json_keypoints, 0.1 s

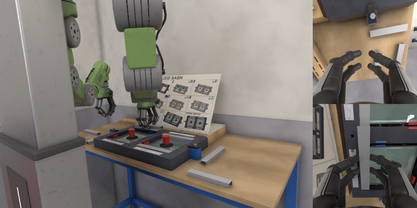R 456 149 75, 0 -6 -100, -100 -1 0, 19, tips 18 -18 146, 18 17 146, -18 17 146, -18 -18 146. L 412 429 121, 0 0 -100, -98 20 0, 15, tips 18 16 147, 18 -15 147, -18 -16 147, -18 15 146. Base. Camera -318 -579 351, 75 64 -16, 64 -76 -7
{"right": {"points": [455.4, 156.9, 194.5, 474.8, 149.6, 74.7, 436.2, 149.1, 74.7], "thumb": [18.4, -17.6, 146.1], "index": [18.4, 16.9, 146.0], "middle": [-18.4, 16.9, 145.8], "ring": [-18.4, -17.7, 146.0]}, "left": {"points": [411.5, 429.3, 240.5, 394.9, 432.7, 120.4, 429.4, 425.7, 120.6], "thumb": [18.5, 15.8, 146.9], "index": [18.4, -15.4, 146.7], "middle": [-18.4, -15.6, 146.6], "ring": [-18.4, 15.0, 146.4]}, "base": [0.0, 0.0, 0.000]}

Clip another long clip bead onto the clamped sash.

{"right": {"points": [454.3, 185.1, 190.1, 466.3, 178.8, 70.3, 442.5, 178.6, 70.3], "thumb": [18.4, -5.3, 141.5], "index": [18.4, -1.2, 138.7], "middle": [-18.4, -0.7, 138.5], "ring": [-18.4, -0.5, 139.4]}, "left": {"points": [411.5, 429.3, 240.5, 394.9, 432.5, 120.5, 429.3, 425.5, 120.6], "index": [18.4, -14.6, 146.5], "middle": [-18.4, -15.7, 146.6], "ring": [-18.4, 14.3, 146.6]}, "base": [-0.1, 0.0, 0.000]}
